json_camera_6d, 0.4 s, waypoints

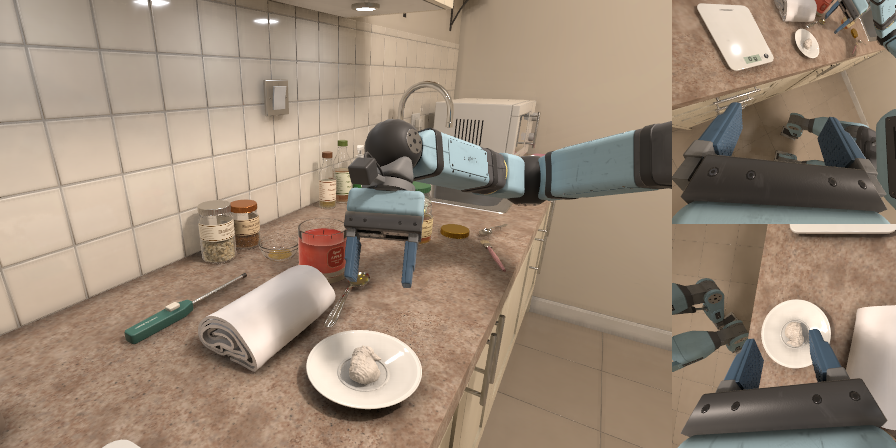R 54 61 492, -14 95 -27, -97 -8 23, 58. L 14 135 -33, -8 26 96, 87 -45 20, 94. Camera 372, 0 -94 -35
{"right": {"position": [0.054, 0.061, 0.492], "rotation": [-0.197, -0.291, -0.936, -0.970, -0.077, 0.229], "gripper": 0.058}, "left": {"position": [0.014, 0.135, -0.033], "rotation": [-0.483, -0.854, 0.191, 0.872, -0.448, 0.198], "gripper": 0.094}}

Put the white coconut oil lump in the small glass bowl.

{"right": {"position": [0.040, 0.124, 0.507], "rotation": [-0.065, -0.203, -0.977, -0.997, -0.036, 0.074], "gripper": 0.058}, "left": {"position": [0.014, 0.135, -0.033], "rotation": [-0.483, -0.854, 0.191, 0.872, -0.449, 0.197], "gripper": 0.094}}
